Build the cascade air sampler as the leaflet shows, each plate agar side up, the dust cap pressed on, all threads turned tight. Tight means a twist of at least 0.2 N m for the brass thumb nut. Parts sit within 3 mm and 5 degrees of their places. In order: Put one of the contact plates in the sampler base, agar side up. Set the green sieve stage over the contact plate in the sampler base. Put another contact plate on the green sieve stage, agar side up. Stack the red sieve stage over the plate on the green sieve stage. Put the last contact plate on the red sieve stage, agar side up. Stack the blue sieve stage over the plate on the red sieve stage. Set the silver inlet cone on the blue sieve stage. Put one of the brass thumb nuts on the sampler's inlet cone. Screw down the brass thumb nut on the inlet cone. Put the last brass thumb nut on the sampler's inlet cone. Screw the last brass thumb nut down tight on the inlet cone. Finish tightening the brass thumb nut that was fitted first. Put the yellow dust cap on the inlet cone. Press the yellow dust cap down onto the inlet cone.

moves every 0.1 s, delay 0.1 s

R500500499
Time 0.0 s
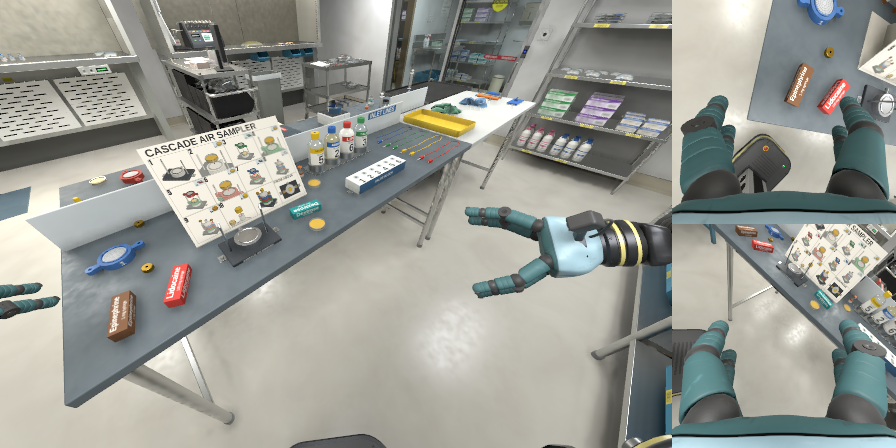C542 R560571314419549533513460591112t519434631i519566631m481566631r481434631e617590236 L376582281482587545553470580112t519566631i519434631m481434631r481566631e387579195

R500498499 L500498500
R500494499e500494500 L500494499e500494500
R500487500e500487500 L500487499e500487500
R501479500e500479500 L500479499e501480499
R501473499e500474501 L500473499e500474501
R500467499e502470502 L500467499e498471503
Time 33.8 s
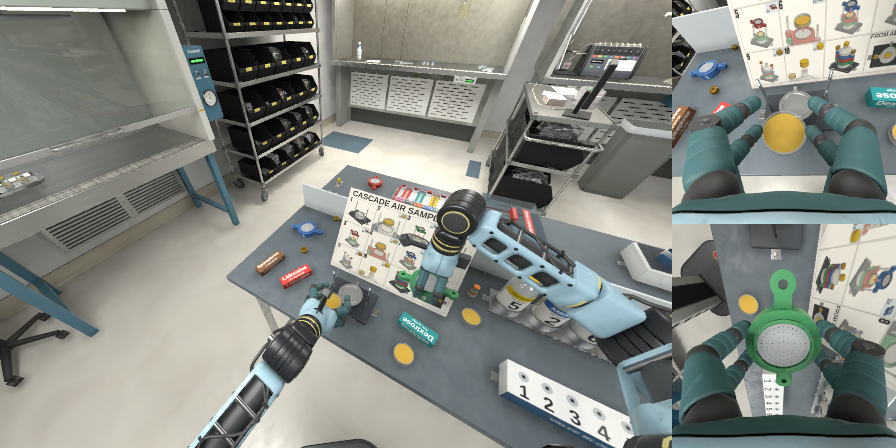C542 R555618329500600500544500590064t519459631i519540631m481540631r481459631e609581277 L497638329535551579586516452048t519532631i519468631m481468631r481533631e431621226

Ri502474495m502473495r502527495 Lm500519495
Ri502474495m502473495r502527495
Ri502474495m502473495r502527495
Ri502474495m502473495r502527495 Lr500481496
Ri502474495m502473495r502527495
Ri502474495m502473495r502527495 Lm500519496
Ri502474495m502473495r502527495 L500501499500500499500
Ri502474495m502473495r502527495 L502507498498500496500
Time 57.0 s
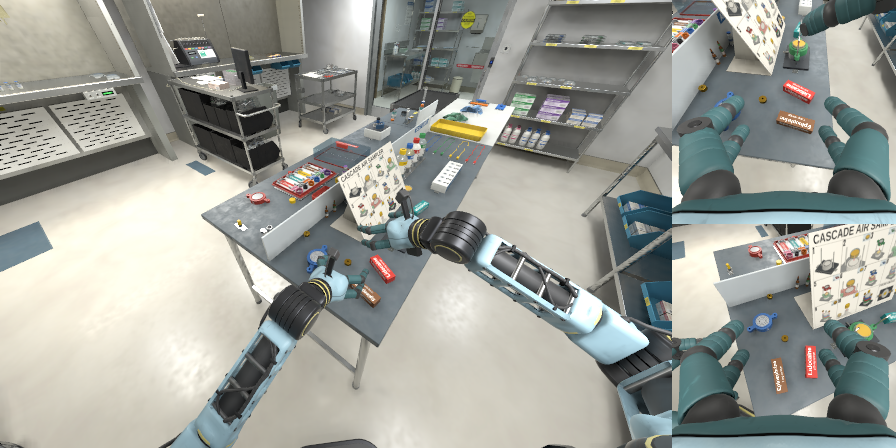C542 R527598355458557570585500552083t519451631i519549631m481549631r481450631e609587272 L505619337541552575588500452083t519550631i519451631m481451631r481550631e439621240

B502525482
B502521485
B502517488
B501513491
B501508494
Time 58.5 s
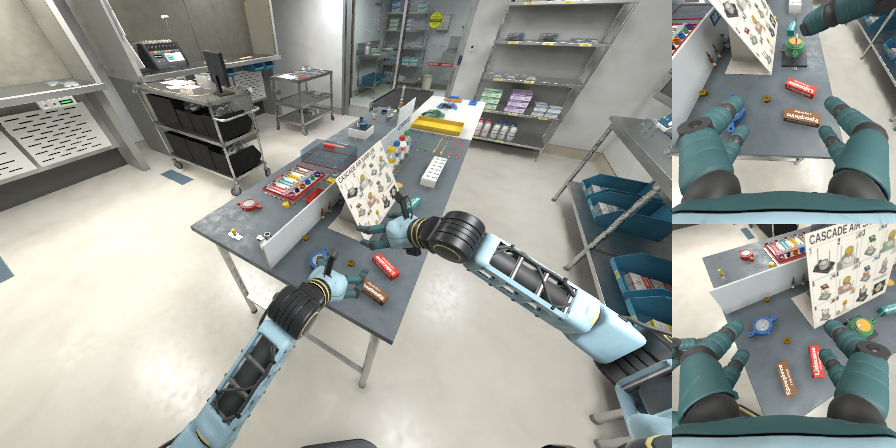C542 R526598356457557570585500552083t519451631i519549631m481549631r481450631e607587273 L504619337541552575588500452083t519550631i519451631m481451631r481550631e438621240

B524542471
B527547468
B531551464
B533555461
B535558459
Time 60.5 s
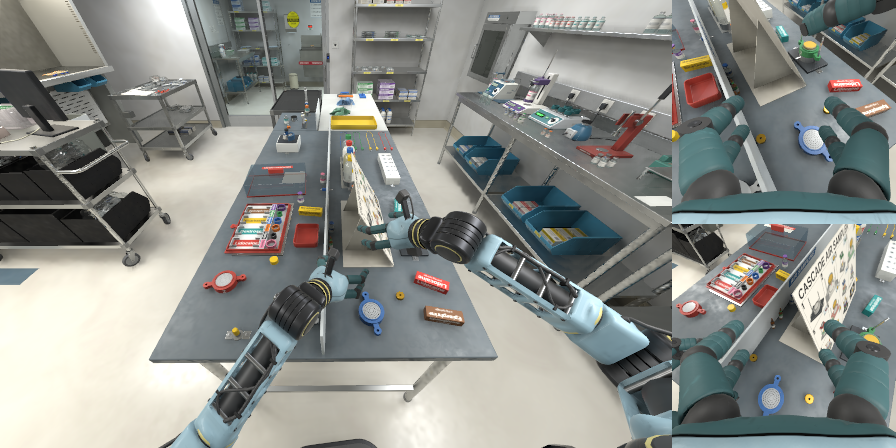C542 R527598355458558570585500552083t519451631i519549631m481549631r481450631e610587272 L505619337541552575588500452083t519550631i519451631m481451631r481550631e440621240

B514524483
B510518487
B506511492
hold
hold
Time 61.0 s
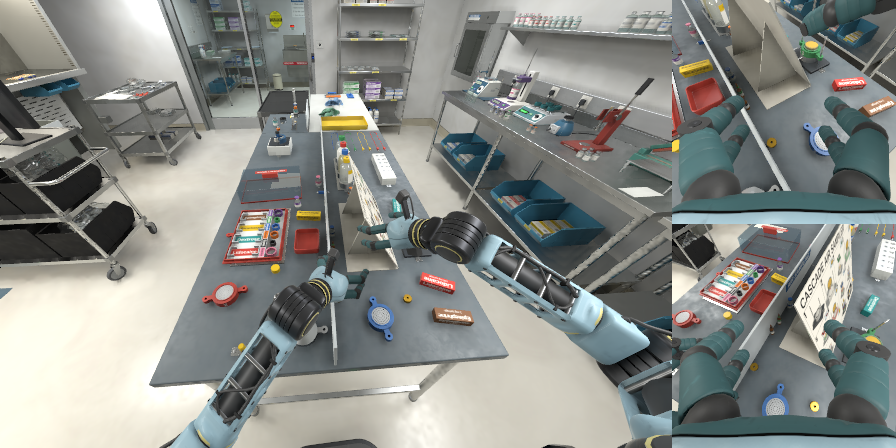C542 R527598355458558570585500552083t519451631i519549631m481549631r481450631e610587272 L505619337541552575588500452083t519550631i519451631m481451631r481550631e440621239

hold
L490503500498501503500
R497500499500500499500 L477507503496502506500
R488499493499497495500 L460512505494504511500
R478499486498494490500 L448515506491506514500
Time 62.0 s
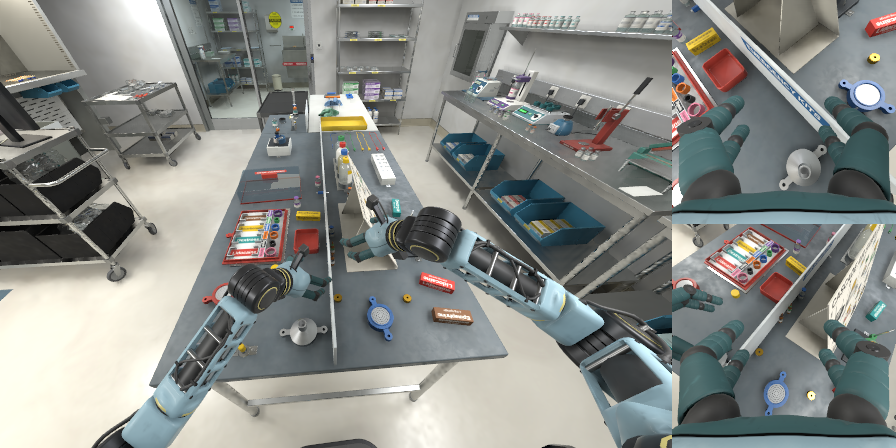C542 R513598346462569561575483565083t519451631i519549631m481549631r481450631e599588283 L478628340533573560579513441083t519550631i519451631m481451631r481550631e421616247

R439514458490470470500 L427523509485512518500
R445530462489468470500 L428523509485513518500
R453544468488467471500 L428523509484513517500
R463557474487467474500 L429523509484513516500
R471564480487468478500 L429523509484513516500
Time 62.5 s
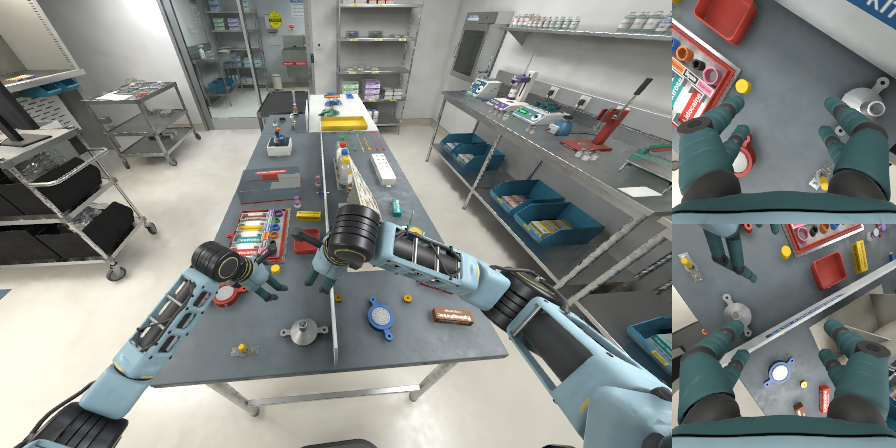C542 R490607329476589538531470590083t519451631i519549631m481549631r481450631e574586298 L449639343521590538563517424083t519550631i519451631m481451631r481550631e409607253

R476569483486468481500e467505502 L429522509483514515500
R478569484485468484500 L431522508483514514500
R481565486485470486500 L436520507484513512500
R483557488486474489500 L444518506486512511500
R487545490489480492500 L456514505489509509500
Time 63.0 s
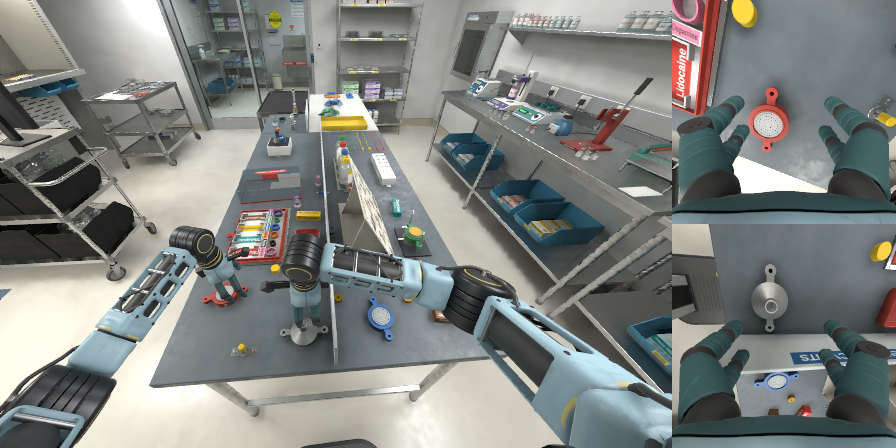C542 R480634321493599512480487597083t519451631i519549631m481549631r481450631e558588299 L419649346508599512544508410083t519550631i519451631m481451631r481550631e404598263

R491533492492485495500 L468510503492507507500
R496519495496491498500 L482505501
R499509497 L492501500498502502500
hold
hold
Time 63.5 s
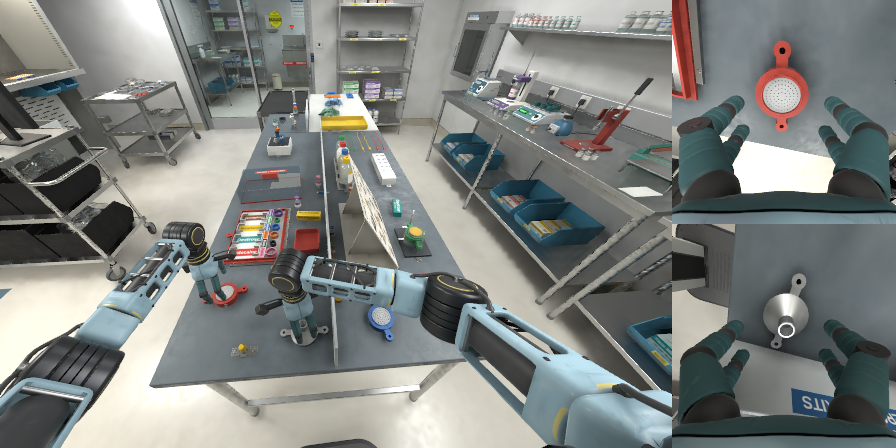C542 R476648318500600500459500591083t519451631i519549631m481549631r481450631e550590297 L406653347500600500535500406083t519550631i519451631m481451631r481550631e406593270

hold
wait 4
R502499500 L502499499
hold
hold
L502499499
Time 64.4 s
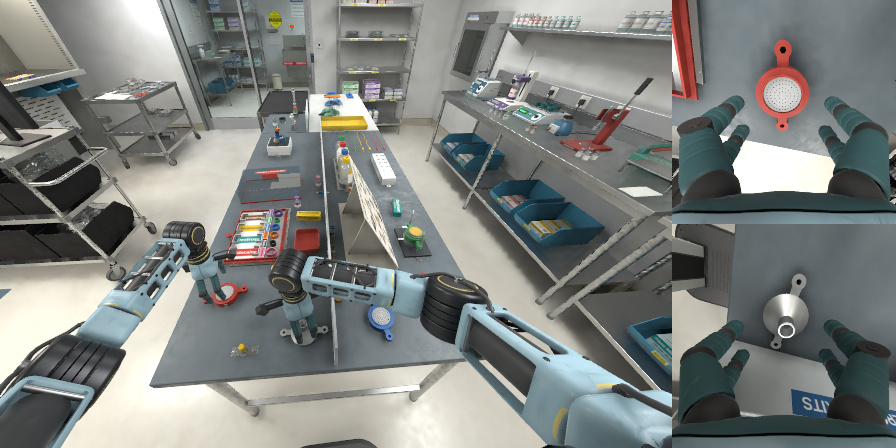C542 R476648319500600500459500591083t519451631i519549631m481549631r481450631e550590297 L406653347500600500534500406083t519550631i519451631m481451631r481550631e406592270

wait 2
R502511500 L503510500
R502524500 L505522502500501501500
R502537501499500500500 L505533502
R502543502 L505536502t500494500i500506500m500505500r500493500
R502540502 L502531500t500497500i500504500m500503500r500495501
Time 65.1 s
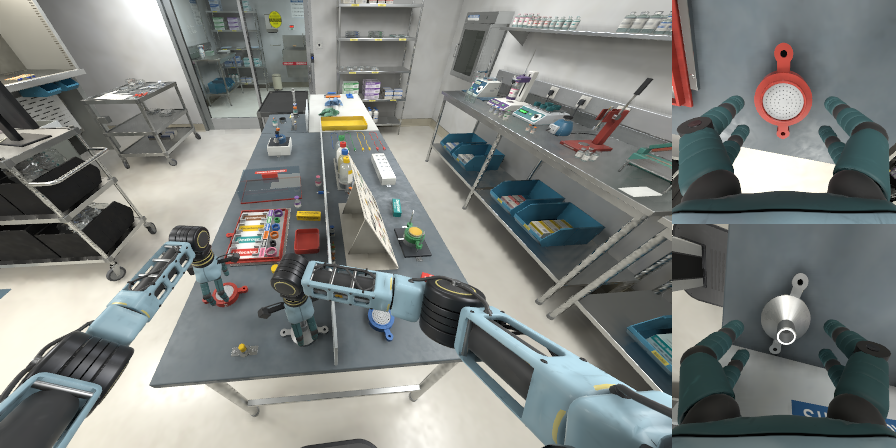C542 R476654319500600500459500591083t519451631i519549631m481549631r481450631e549592296 L407659348500600500534500406083t519550631i519451631m481451631r481550631e409593272

R501534500t500505500i500495500m500494500r500506500 L501523499t500489500i500517500m500517500r500482500
R501525499t500502500i500497500m500496500r500504500 L501513498t500495500i500505500m500504500r500495500
R501518498t500511500i500483500m500483500r500518500 Lt500495500i500504500m500504500r500501500
R501511499t500504500i500496500m500495500r500505500 Lt500494500i500511499m500510499r500489499
Rt500504500i500496500m500496500r500505500 Lt500483498i500528496m500527496r500472496
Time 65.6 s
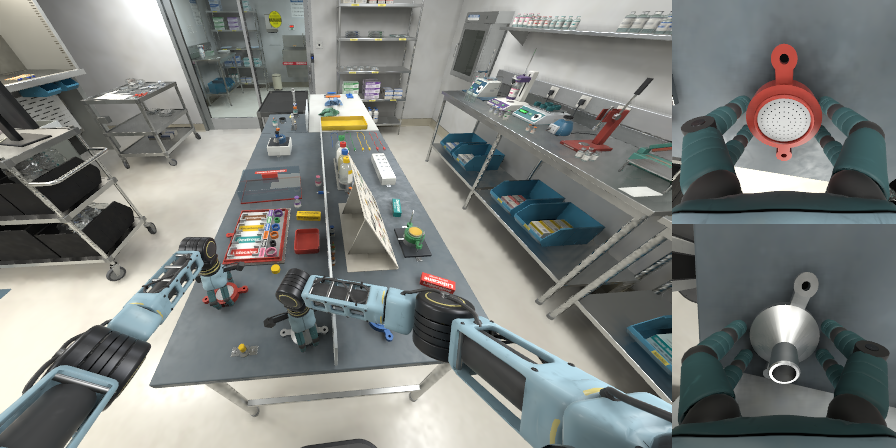C542 R476668320500600499459501591074t519455631i519545631m481544631r481456631e545595292 L407668349499600500534500406069t519543631i519458631m481457631r481543631e413594274

Rt500505499i500491499m500491499r500510499 Lt500473495i500541489m500541489r500458489
Rt500516498i500474496m500474496r500527496 Lt500473495i500541488r500458488
Rt500526496i500460490m500460490r500541490 Lt500477496i500537491m500536491r500463491
Rt499527495i500459489m500459489r500542488 Lt499481497i500532493m500532493r500468493
Rt499523497i500464492m500464491r500537491 Lt499484498i500528495m500527495r500472495
Rt499519497i500468493m500468493r500532493 Lt499486499i500525496m500524496r500475496
Rt499516498i500472495m500472495r500528495 Lt499487499i500523497m500522497r500477497
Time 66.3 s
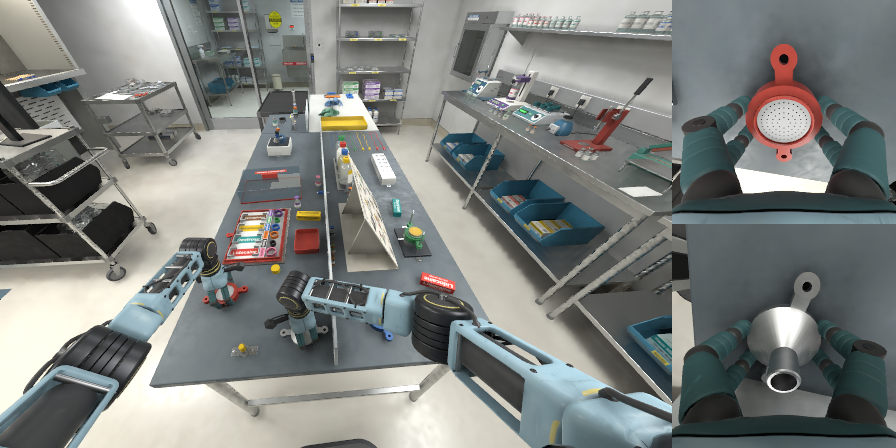C542 R476669320500600500459500591065t519459631i519541631m481540631r481460631e545596292 L407668349499600500534500406065t519541631i519459631m481460631r481541631e413594274

Rt499515499i500475496m500474496r500526496 Li500522497r500478497
R501493499t499513499i500477497m500477497r500524497 L501494498
R500482498r500523497e503492507 L501484498i500523497r500477497
R492470490 L502473491i500524497m500523497r500476497
R479462477i500476497m500476496r500525496 L504463479
R467459462 L505459463
R460459450 L505457449t500486499i500525496m500524496r500475496e460505454
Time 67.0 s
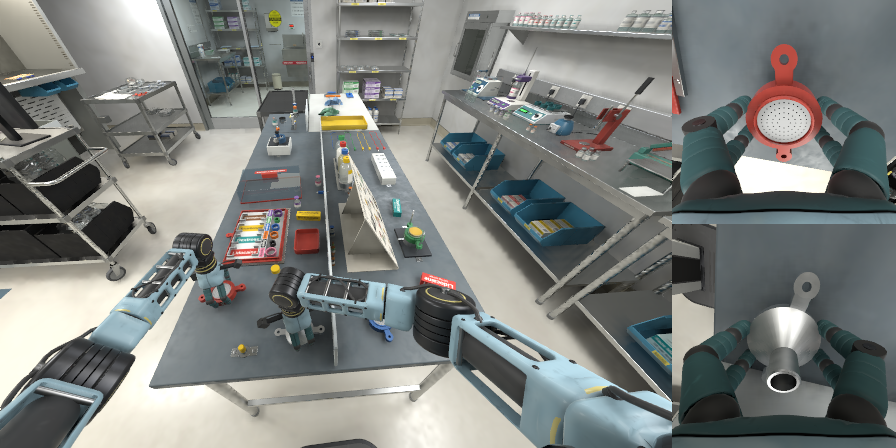C542 R472660315500600499459500591066t519459631i519541631m481540631r481460631e545593293 L408660345499600500534500406065t519541631i519459631m481460631r481541631e408595269

R471463442 L506457441
R494470436 L507458438
R521479438 L508461441
R541488447 L508464446
R547495459 L507470455
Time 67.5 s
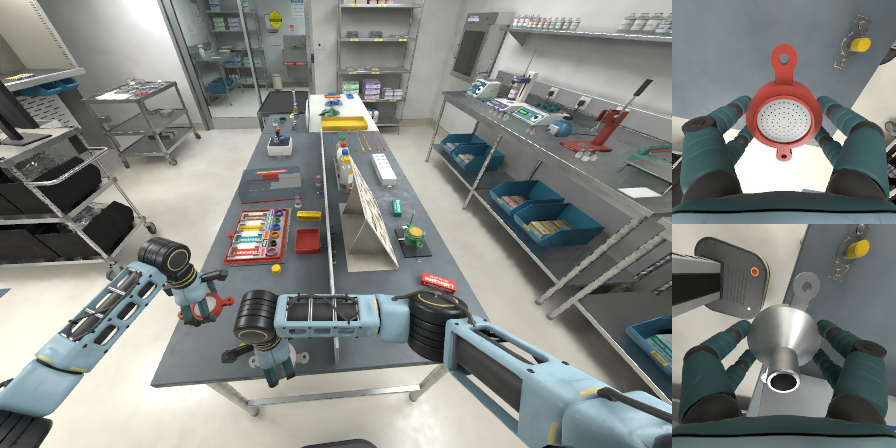C542 R468648293500600500459500591066t519459631i519541631m481540631r481460631e543594292 L411644323499600501534502406065t519541631i519459631m481460631r481541631e394596250

R541499470e534507499 L505477465
R528500480 L502485477499500499500
R515500489 L500491487
hold
L501498498
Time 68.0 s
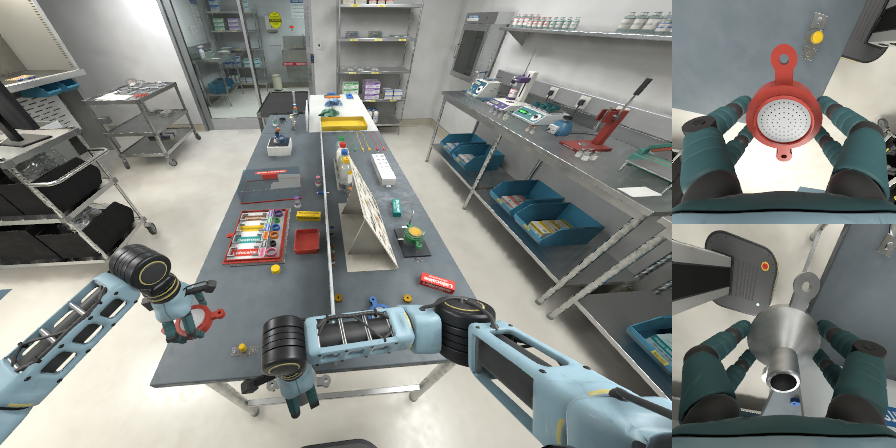C542 R480647283499600500459500591066t519459631i519541631m481540631r481460631e555598292 L411636312500600501534501406065t519541631i519459631m481460631r481541631e386592240

hold
hold
R502500499
hold
R502501499
hold
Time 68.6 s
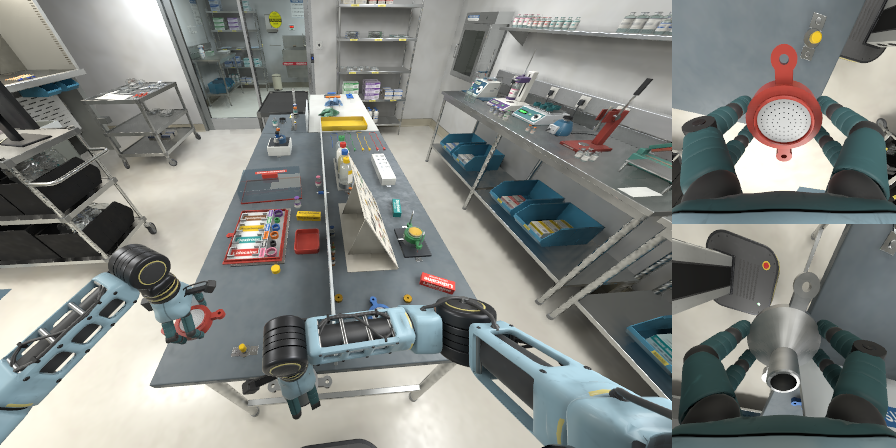C542 R480647283500600499459501591066t519459631i519541631m481540631r481460631e556598292 L411636311500600500534500406065t519541631i519459631m481460631r481541631e386592240

hold
hold
hold
B499498501
B497493504
B494487509
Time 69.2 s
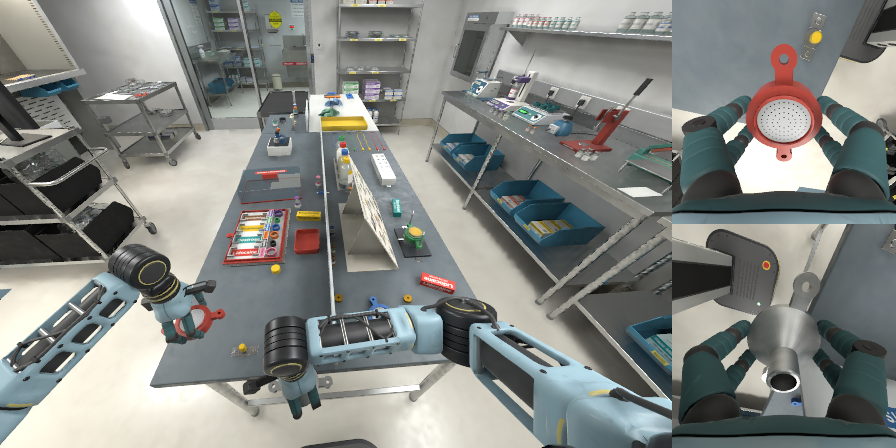C542 R480648283500600499459501591066t519459631i519541631m481540631r481460631e556598292 L412636311500600500534500406065t519541631i519459631m481460631r481541631e387592239

B490482513
B487476516
B485471519
Lt499486499i501525496m501524496r501475496 B483466523
Li501525496m501524496r501475496 B481461527
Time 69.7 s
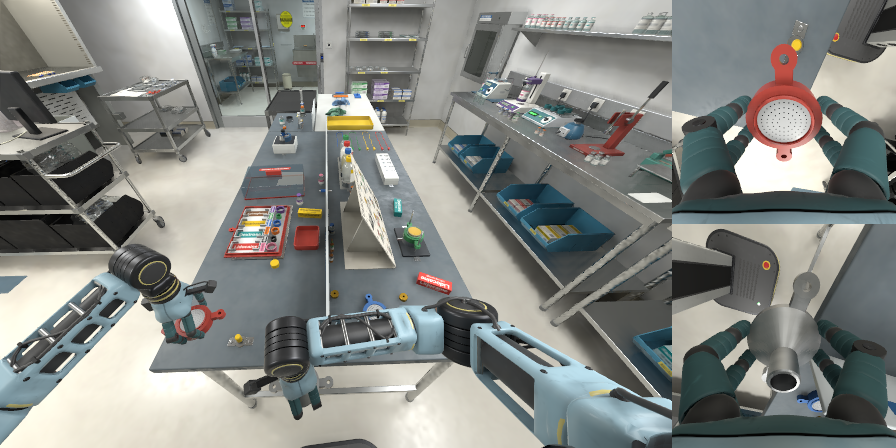C542 R481648282500600499459501591066t519459631i519541631m481540631r481460631e557598292 L412636311500600500534500406065t519541631i519459631m481460631r481541631e387592240

Li501525496m501524496r501475496 B479456529
Li501525496m501524496r501475496 B477452532
Li501525496m501524496r501475496 B474449535
Li501525496m501524496r501475496 B473445538
Li501525496m501524496r501475496 B471441539
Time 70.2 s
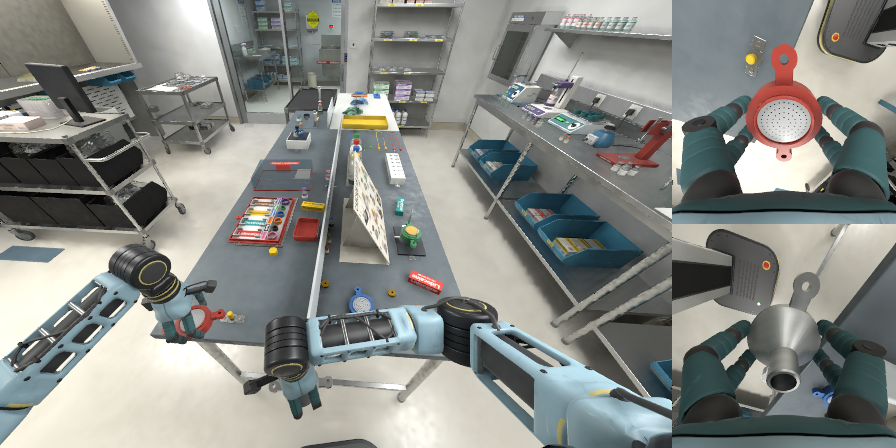C542 R481648282500600499459501591066t519459631i519541631m481540631r481460631e557598292 L412636311500600500534500406065t519541631i519459631m481460631r481541631e387592239

Li501525496m501524496r501475496 B470438541
Li501525496m501524496r501475496 B469436543
Li501525496m501524496r501475496 B469433545
Li501525496m501524496r501475496 B468431546
Li501525496m501524496r501475496 B467430546
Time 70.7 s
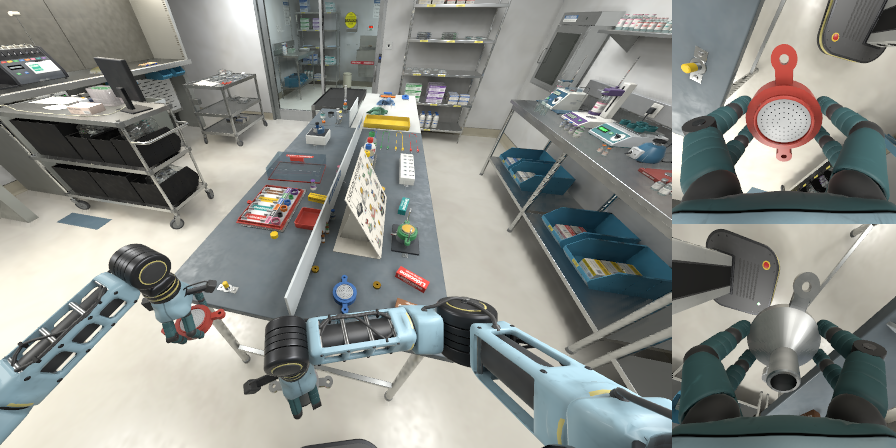C542 R481648283500600499459501591066t519459631i519541631m481540631r481460631e557598292 L412636311500600500534500406065t519541631i519459631m481460631r481541631e387592240

Li501525496m501524496r501475496 B466430546
Li501525496m501524496r501475496 B466430547
Li502525496m502524496r502475496 B467430548
Li502525496m502524496r502475496 B467430547
Li502525496m502524496r502475496 B467431546
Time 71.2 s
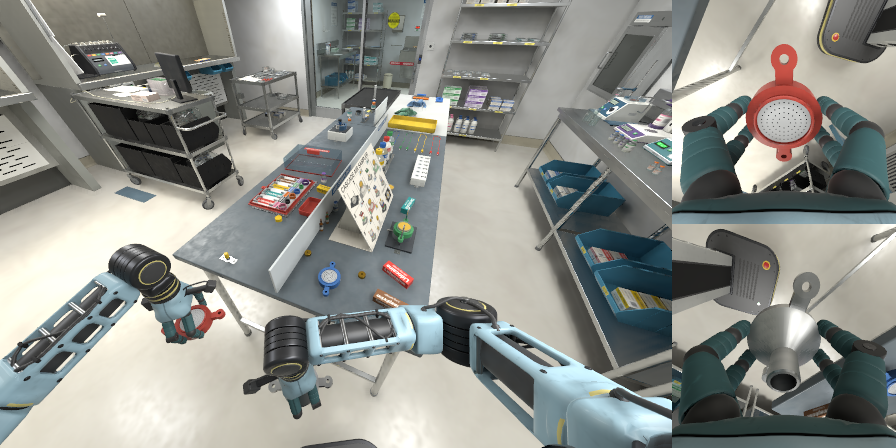C542 R480648283500600500459500591066t519459631i519541631m481540631r481460631e556598292 L412636312500600500534500406065t519541631i519459631m481460631r481541631e387592240

Li502525496m502524496r502475496 B468432545
Li502525496m502524496r502475496 B469434544
Li502525496m502524496r502475496 B470437542
Li502525496m502524496r502475496 B471440540
Li502525496m502524496r502475496 B472443538
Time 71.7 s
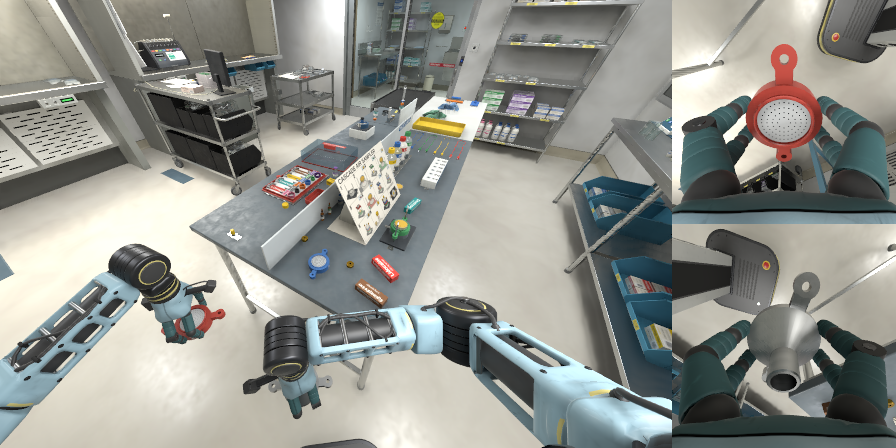C542 R480648283500600499459500591066t519459631i519541631m481540631r481460631e556598292 L411636312500600500534500406065t519541631i519459631m481460631r481541631e386592240

Li502525496m502524496r502475496 B474446536
Li502525496m502524496r502475496 B476450534
Li502525496m502524496r502475496 B478454531
Li502525496m502524496r502475496 B479459528
Li502525496m502524496r502475496 B481463525
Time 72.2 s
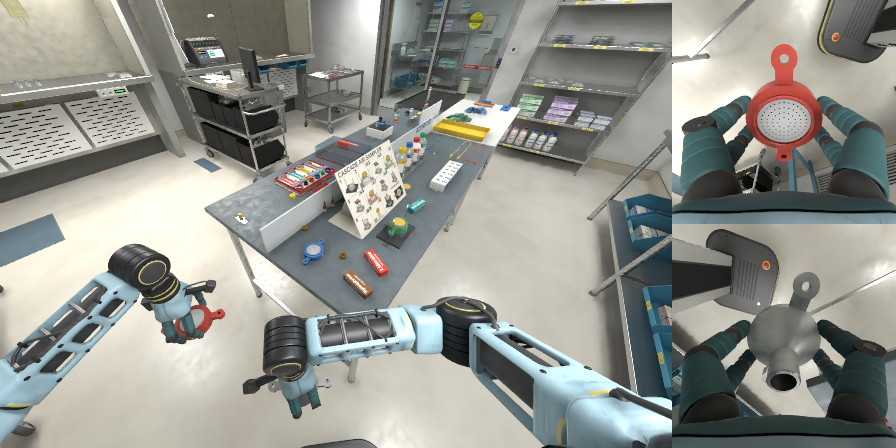C542 R480648283500600499459500591066t519459631i519541631m481540631r481460631e556598292 L411636312500600500534500406065t519541631i519459631m481460631r481541631e386592240

Li502525496m502524496r502475496 B484468522
Li502525496m502524496r502475496 B487474518
Li502525496m502524496r502475496 B489479514
Li502525496m502524496r502475496 B492484510
Li502525496m502524496r502475496 B495489507
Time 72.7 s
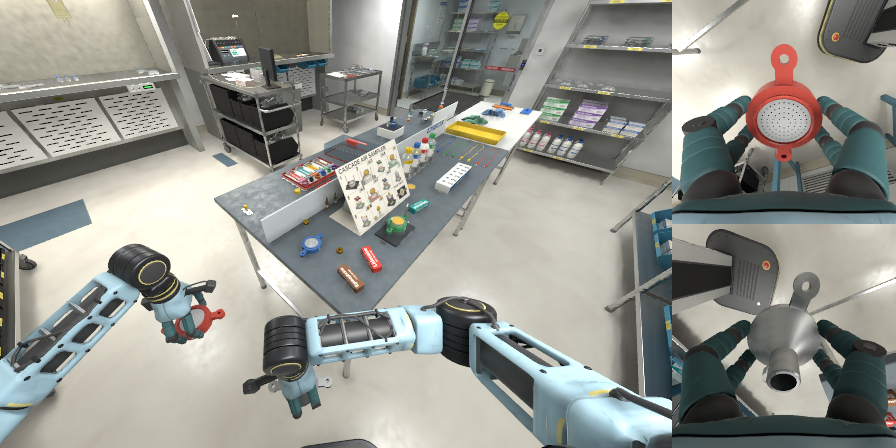C542 R480648283500600499459500591066t519459631i519541631m481540631r481460631e555598292 L411636312500600500534500406065t519541631i519459631m481460631r481541631e386592240

Li502525496m502524496r502475496
Li502525496m502524496r502475496
Li502525496m502524496r502475496
Li502525496m502524496r502475496
Li502525496m502524496r502475496
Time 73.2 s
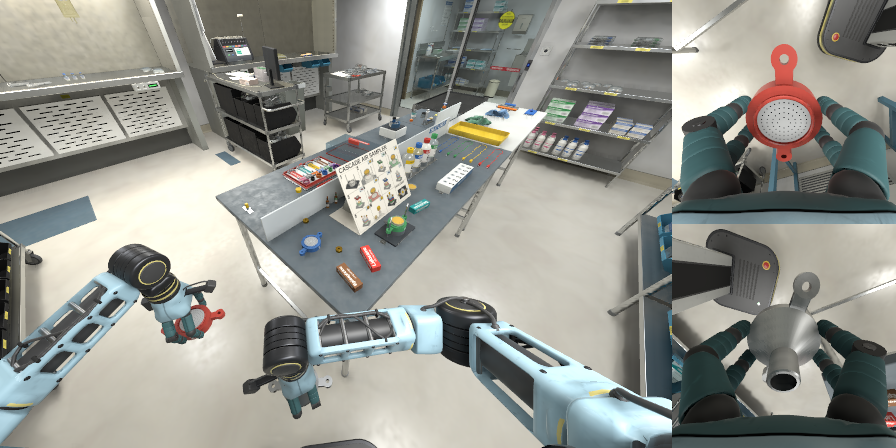C542 R480648283500600499459501591066t519459631i519541631m481540631r481460631e556598292 L411636311500600500534500406065t519541631i519459631m481460631r481541631e386592240

Li502525496m502524496r502475496
Li502525496m502524496r502475496
Li502525496m502524496r502475496
Li502525496m502524496r502475496
Li502525496m502524496r502475496
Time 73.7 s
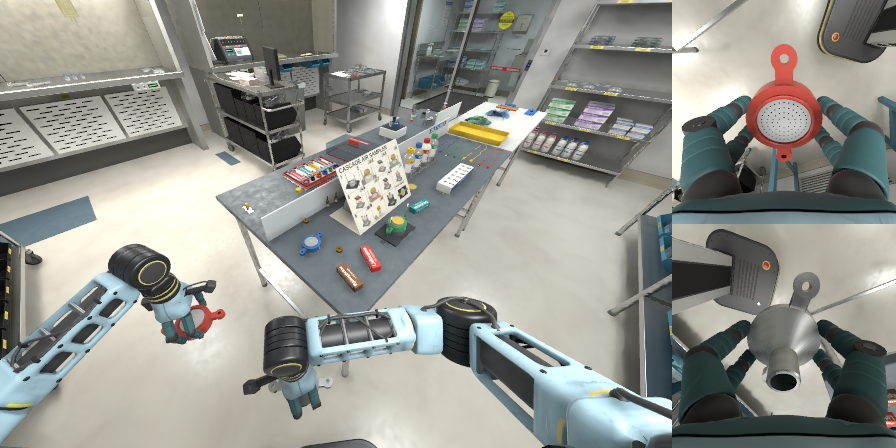C542 R480648283500600499459501591066t519459631i519541631m481540631r481460631e556598292 L411636311500600500534500406065t519541631i519459631m481460631r481541631e386592240

Li502525496m502524496r502475496
Li502525496m502524496r502475496
Li502525496m502524496r502475496
Li502525496m502524496r502475496
Li502525496m502524496r502475496 B500499501
Li502525496m502524497r502475496 B501496502
Li502525496m502524497r502475496 B502492503
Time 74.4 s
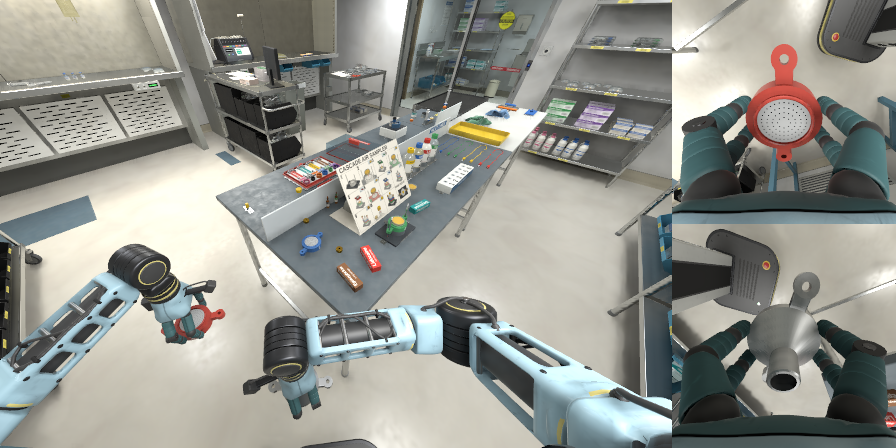C542 R480648283500600499459501591066t519459631i519541631m481540631r481460631e556598292 L412636311500600500534500406065t519541631i519459631m481460631r481541631e387592240

Li502525496m502524496r502475496 B503488505
Li502525496m502524496r502475496 B503484507
Li502525496m502524496r502475496 B504480509
Li502525496m502524496r502475496 B505476510
Li502525496m502524496r502475496 B506473511
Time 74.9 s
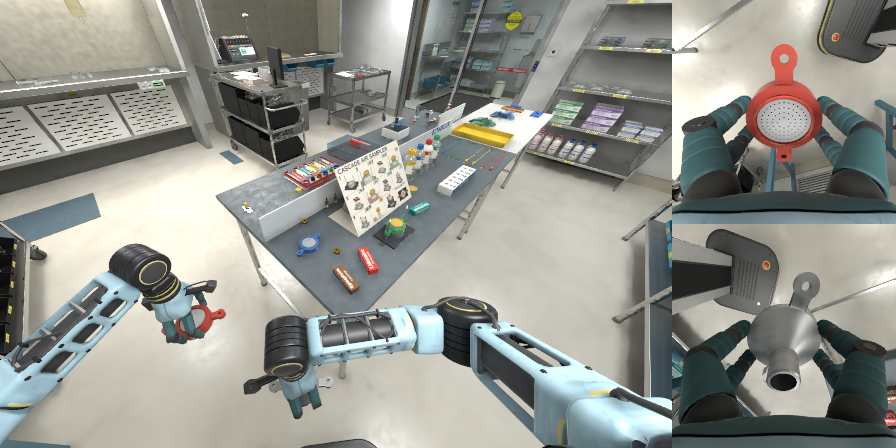C542 R481648283500600499459501591066t519459631i519541631m481540631r481460631e556598291 L412636311500600500534500406065t519541631i519459631m481460631r481541631e386592240

Li502525496m502524496r502475496 B507469513
Li502525496m502524496r502475496 B508466515
Li502525496m502524496r502475496 B509463516
Li502525496m502524496r502475496 B509459517
Li502525496m502524496r502475496 B510456519
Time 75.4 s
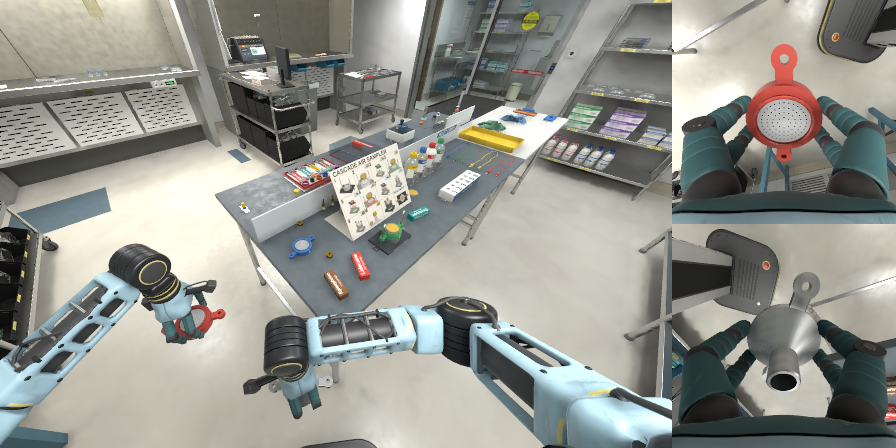C542 R481648283500600499459501591066t519459631i519541631m481540631r481460631e555598291 L412636311500600500534500406065t519541631i519459631m481460631r481541631e385592240

Li502525496m502524496r502475496 B511453521
Li502525496m502524496r502475496 B512450522
Li502525496m502524496r502475496 B513447523
Li502525496m502524496r502475496 B513444524
Li502525496m502524496r502475496 B514441525
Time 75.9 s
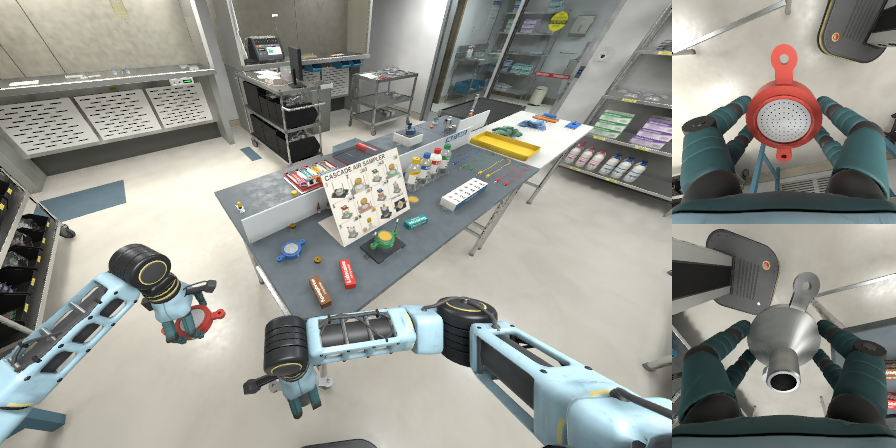C542 R481648283500600499459501591066t519459631i519541631m481540631r481460631e555598291 L412636312500600500534500406065t519541631i519459631m481460631r481541631e384592240

Li502525496m502524496r502475496 B514439526
Li502525496m502524496r502475496 B515437527
Li502525496m503524496r502475496 B516435528
Li503525496m503524496r503475496 B517432530
Li503525496m503524496r503475496 B517430531
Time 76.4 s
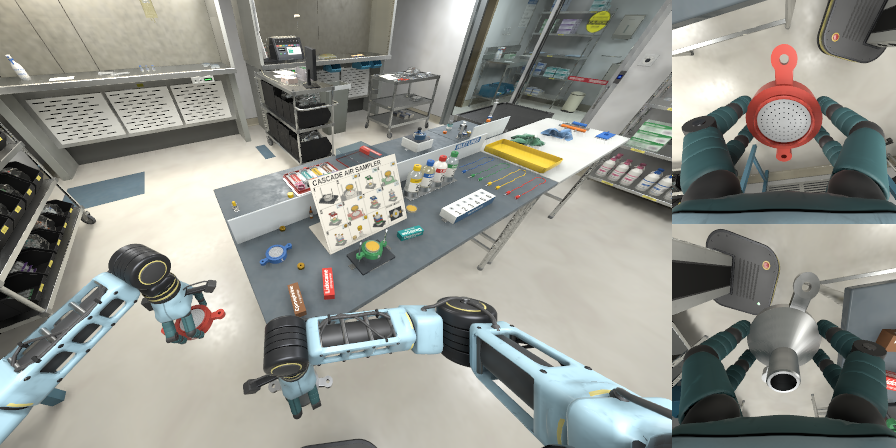C542 R481648283500600499459500591066t519459631i519541631m481540631r481460631e554598291 L412636312500600500534500406065t519541631i519459631m481460631r481541631e384592240

Li503525496m503524496r503475496 B517429531
Li503525496m503524496r503475496 B517428531
Li503525496m503524496r503475496 B518426532
Li503525496m503524496r503475496 B518425533
Li503525496m503524496r503475496 B519424533
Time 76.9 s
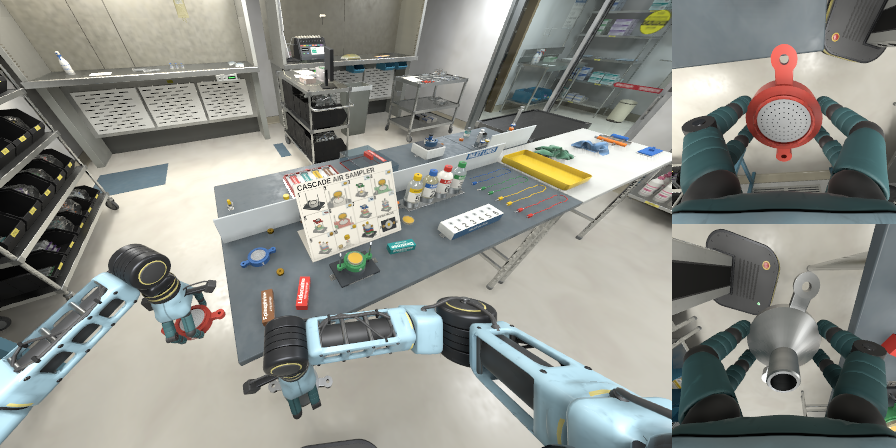C542 R480648283500600499459500591066t519459631i519541631m481540631r481460631e554598290 L412636312500600500534500406065t519541631i519459631m481460631r481541631e383592240

Li503525496m503524496r503475496 B519423533
Li503525496m503524496r503475496 B519422533
Li503525496m503524496r503475496 B519422534
Lt499486499i503525496m503524496r503475496 B519422534
Li503525496m503524496r503475496 B519421534
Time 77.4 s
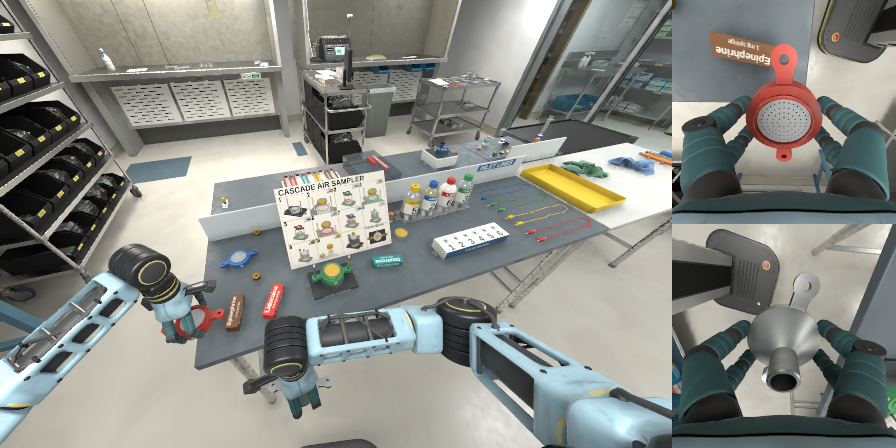C542 R480648283500600499459501591066t519459631i519541631m481540631r481460631e553598290 L411636312500600500534500406065t519541631i519459631m481460631r481541631e383592240

Li503525496m503524496r503475496 B519421534
Li503525496m503524496r503475496 B519422534
Li503525496m503524496r503475496 B519423534
Li503525496m503524496r503475496 B519423533
Li503525496m503524496r503475496 B519424533
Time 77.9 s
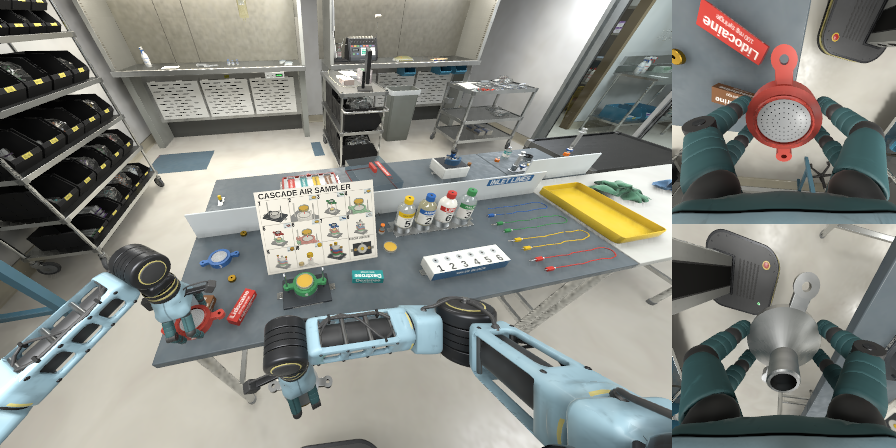C542 R480648283500600499459501591066t519459631i519541631m481540631r481460631e553598290 L411636312500600500534500406065t519541631i519459631m481460631r481541631e383592240

Li503525496m503524496r503475496 B518425532
Li503525496m503524496r503475496 B518426532
Li503525496m503524496r503475496 B518427532
Li503525496m503524496r503475496 B517429531
Li503525496m503524496r503475496 B516431530
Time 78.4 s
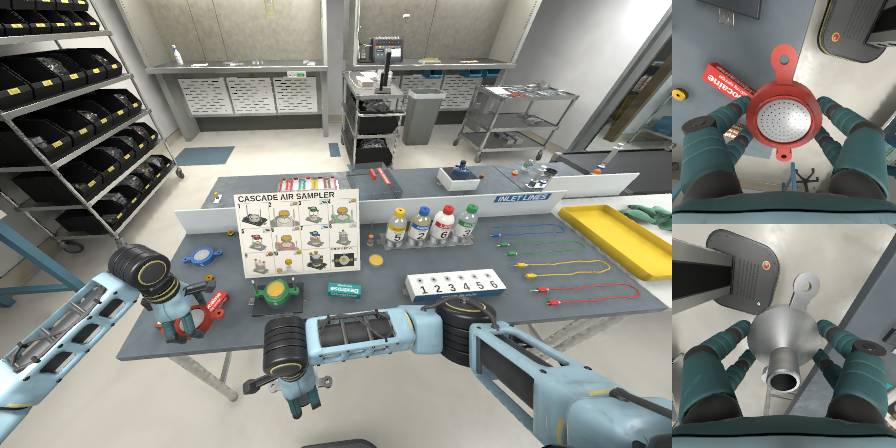C542 R480648283500600499459500591066t519459631i519541631m481540631r481460631e553598290 L411636311500600500534500406065t519541631i519459631m481460631r481541631e383592240

Li503525496m503524496r503475496 B516433529
Li503525496m503524496r503475496 B516435528
Li503525496m503524496r503475496 B515437527
Li503525496m503524496r503475496 B515439526
Li503525496m503524496r503475496 B514441525
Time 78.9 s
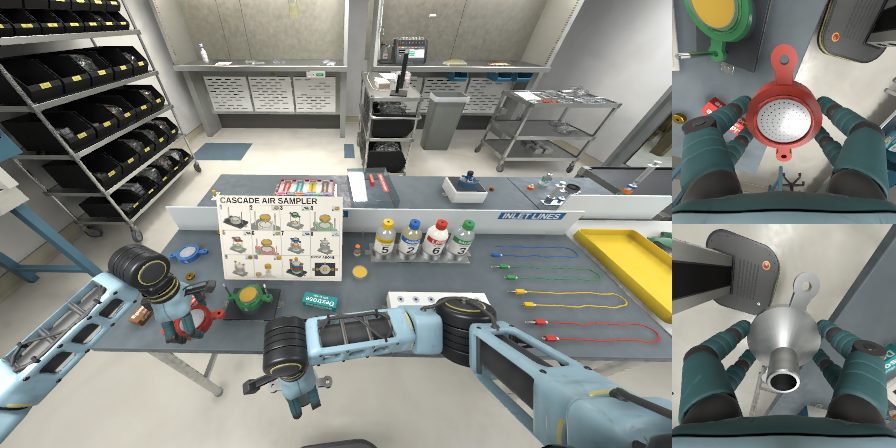C542 R480648283500600499459501591066t519459631i519541631m481540631r481460631e554598290 L411636311500600500534500406065t519541631i519459631m481460631r481541631e383592240

Li503525496m503524496r503475496 B513444524
Li503525496m503524496r503475496 B512447523
Li503525496m503524496r503475496 B512450522
Li503525496m503524496r503475496 B511453521
Li503525496m503524496r503475496 B510456519
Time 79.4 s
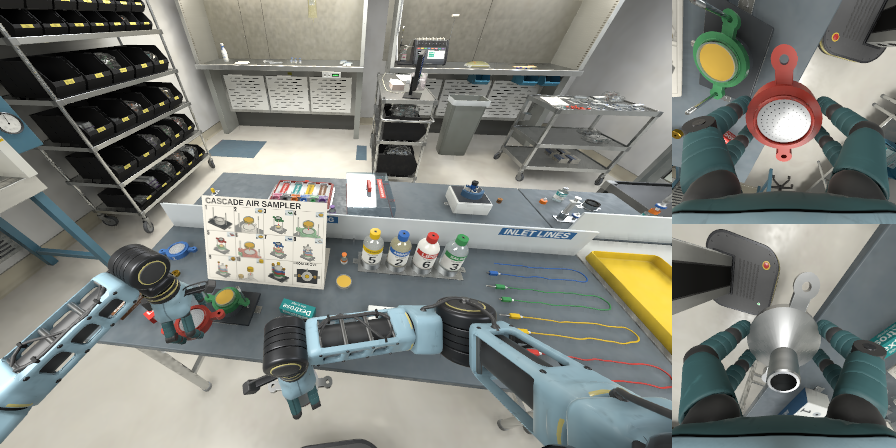C542 R480648283500600499459500591066t519459631i519541631m481540631r481460631e554598291 L411636311500600500534500406065t519541631i519459631m481460631r481541631e384592240

Li503525496m503524496r503475496 B509460517
Li503525496m503524496r503475496 B509463516
Li503525496m503524496r503475496 B508466515
Li503525496m503524496r503475496 B507469513
Li503525496m503524496r503475496 B506473511
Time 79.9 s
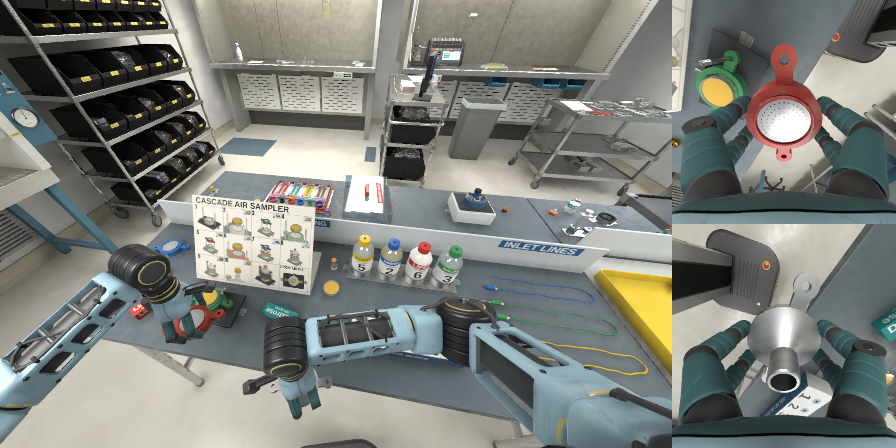C542 R480648282500600499459501591066t519459631i519541631m481540631r481460631e555598291 L411636311500600500534500406065t519541631i519459631m481460631r481541631e385592239

Li503525496m503524496r503475496 B505477510
Li503525496m503524496r503475496 B504481509
Li503525496m503524496r503475496 B503485507
Li503525496m503524496r503475496 B502488505
Li503525496m503524496r503475496 B502492503
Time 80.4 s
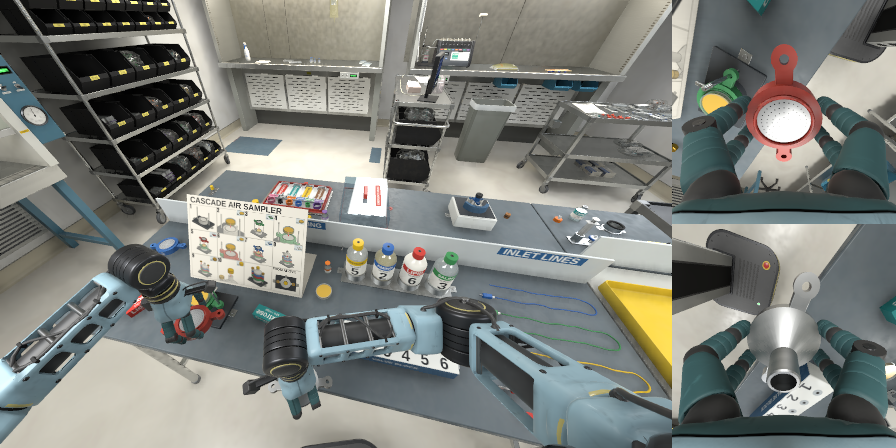C542 R480648282500600499459501591066t519459631i519541631m481540631r481460631e555598291 L411636311500600500534500406065t519541631i519459631m481460631r481541631e385592239

Li503525496m503524496r503475496
Li503525496m503524496r503475496
Li503525496m503524496r503475496
Li503525496m503524496r503475496
Li503525496m503524496r503475496
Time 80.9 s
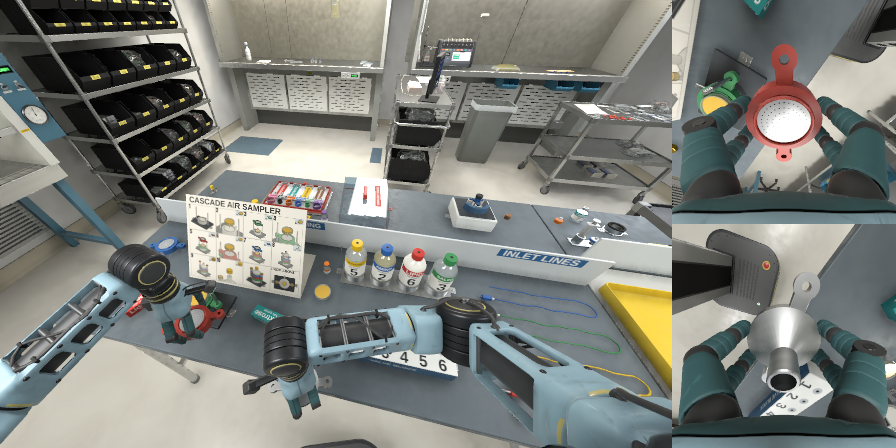C542 R480648282500600499459501591066t519459631i519541631m481540631r481460631e556598292 L411636311500600500534500406065t519541631i519459631m481460631r481541631e387592239

Li503525496m503524496r503475496
Li503525496m503524496r503475496
Li503525496m503524496r503475496
Li503525496m503524496r503475496
Li503525496m503524496r503475496
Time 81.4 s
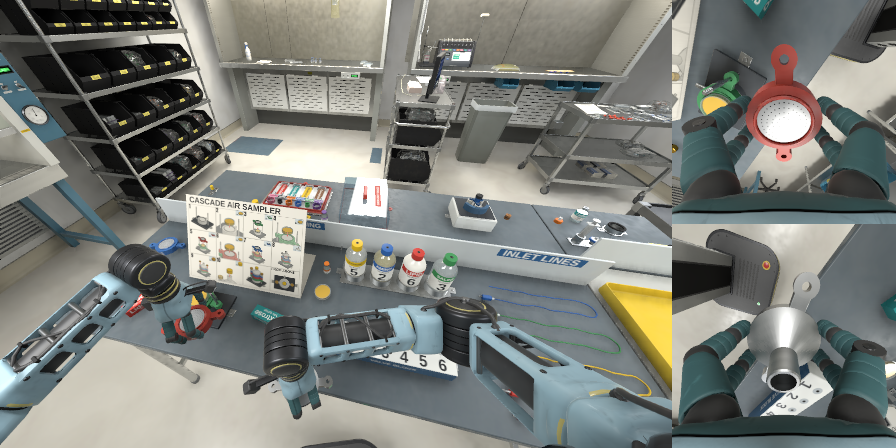C542 R480648283500600499459501591066t519459631i519541631m481540631r481460631e556598292 L411636311500600500534500406065t519541631i519459631m481460631r481541631e386592240

Li503525496m503524496r503475496
Li503525496m503524496r503475496
Li503525496m503524496r503475496
Li503525496m503524496r503475496
L497494503500502500500i503525496m503524496r503475496
L490486509500506500500i503525496m503524496r503475496
L480477520500512500500i503525496m503524496r503475496
L470471530500518500500i503525496m503524496r503475496
